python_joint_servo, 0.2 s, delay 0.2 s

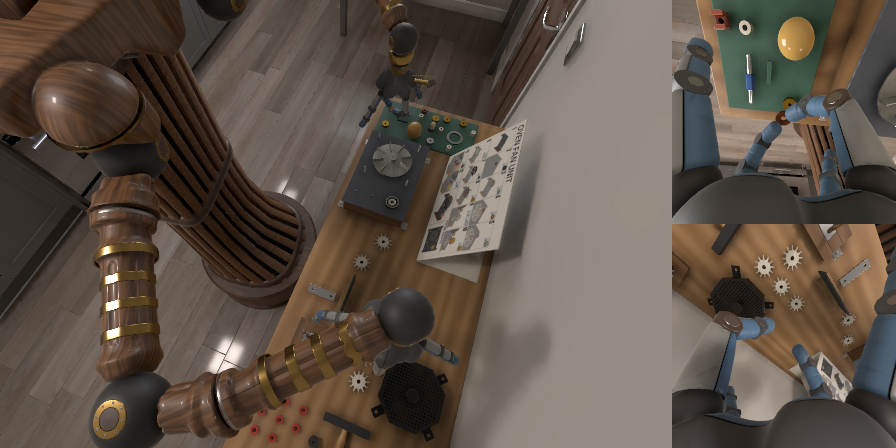R joints 70 86 -84 107 88 -97 -48, 630 -435 1138, 0 0 -100, 10 99 0, 44, tips 0 -32 179, 146 0 157, 0 32 179, -146 0 157. L joints 68 95 -114 122 -100 66 8, 542 361 965, 1 0 -100, 68 -73 1, 15, tips 0 17 163, 121 0 175, 0 -18 163, -124 0 174. Torso joints 421. Base. Camera 558 -538 1938, -11 39 -91, 98 22 -2
right.servo_j([1.222, 1.508, -1.465, 1.865, 1.537, -1.685, -0.833])
right.gripper.move(0.044)
right.move_thumb(0.000, -0.032, 0.179)
right.move_index(0.146, 0.000, 0.157)
right.move_middle(0.000, 0.032, 0.179)
right.move_ring(-0.146, 0.000, 0.157)
left.servo_j([1.192, 1.650, -1.996, 2.122, -1.748, 1.160, 0.134])
left.gripper.move(0.015)
left.move_thumb(0.000, 0.017, 0.163)
left.move_index(0.121, 0.000, 0.175)
left.move_middle(0.000, -0.018, 0.163)
left.move_ring(-0.124, 0.000, 0.174)
torso.move(0.421)
base.move(0.000, 0.000, 0.000)

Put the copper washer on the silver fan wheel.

right.servo_j([1.222, 1.507, -1.466, 1.865, 1.536, -1.684, -0.833])
right.move_thumb(0.000, -0.031, 0.179)
right.move_middle(0.000, 0.031, 0.179)
left.servo_j([0.997, 1.644, -1.909, 2.139, -1.707, 1.240, 0.362])
left.gripper.move(0.000)
left.move_thumb(0.000, 0.012, 0.160)
left.move_middle(-0.001, -0.011, 0.158)
left.move_ring(-0.129, 0.000, 0.171)
